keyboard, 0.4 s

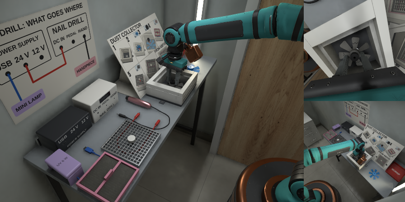R 96 564 860, 0 100 0, -78 0 63, 35. Camera 621, -1 63 78, 100 1 0

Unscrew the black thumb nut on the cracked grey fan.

> e47
